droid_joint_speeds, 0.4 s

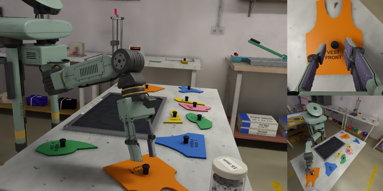R joints 59 101 -76 42 -102 87 22, 828 -477 63, 30 -25 -92, -65 -76 0, 39. Torso joints 600. Base. Camera 999 -1068 387, -28 92 -26, 95 30 4

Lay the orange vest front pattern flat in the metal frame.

[0.01, -0.03, -0.01, 0.02, -0.01, -0.03, 0.01, 0.68, 0.000, 0.000, 0.000, 0.000]
